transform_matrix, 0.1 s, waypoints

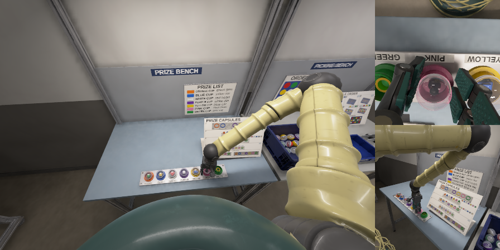R 452 -195 43, 1 -1 -100, 33 94 0, 47. Base. Camera 129 -14 826, 69 -12 -71, -17 -99 0
matrix: -0.943 0.334 0.009 0.452 0.334 0.943 -0.008 -0.195 -0.011 -0.004 -1.000 0.043; gripper: 0.047
base: 0.000 0.000 0.000

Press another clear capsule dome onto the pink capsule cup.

matrix: -0.946 0.323 -0.005 0.452 0.323 0.946 -0.004 -0.195 0.003 -0.005 -1.000 0.049; gripper: 0.038
base: 0.000 0.000 0.001
